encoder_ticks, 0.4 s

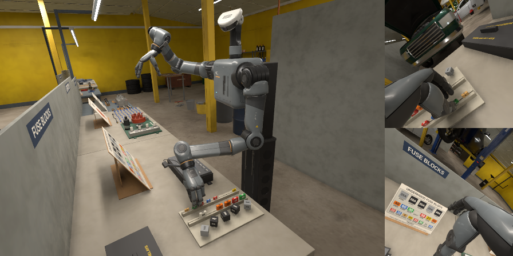R joints 71 71 -27 109 -104 101 -133, 505 -161 547, 0 0 -100, 100 0 0, 96, tips 17 -13 122, 29 106 123, 6 107 125, -18 107 121. L joints -2 6 -11 92 -35 -103 107, 426 362 58, -1 10 -100, 19 -98 -10, 15, tips 16 -31 124, 25 -63 125, 6 -63 125, -13 -41 66. Torso joints 803. Base. Camera 587 1027 626, -24 -91 -33, -96 28 -6
2851,2857,1739,3291,860,3195,532,96,17,-13,122,29,106,123,6,107,125,-18,107,121,2022,2118,1928,3097,1652,876,3262,15,16,-31,124,25,-63,125,6,-63,125,-13,-41,66,803,0,0,2048

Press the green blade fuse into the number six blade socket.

2851,2857,1740,3291,860,3195,532,96,17,-13,122,29,106,124,6,107,125,-18,107,121,2023,2117,1928,3070,1654,899,3278,15,17,-31,124,25,-63,125,6,-62,124,-13,-40,66,803,0,0,2048
